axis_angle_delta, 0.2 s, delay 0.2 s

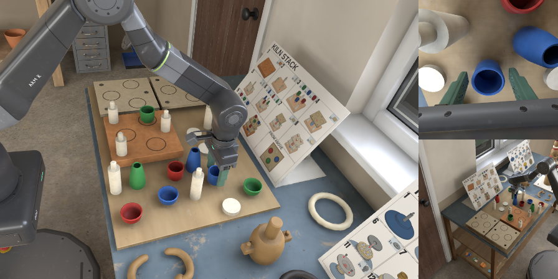R 645 -38 46, 0 0 -100, -13 99 0, 64. Base. Camera 386 -615 724, 27 70 -66, 96 -25 13

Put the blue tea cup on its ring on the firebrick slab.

position: 0.1 0.0 0.0; rotation: 0.70 0.70 -0.10 0.1; gripper: 4.1
base: 0.0 0.0 0.0
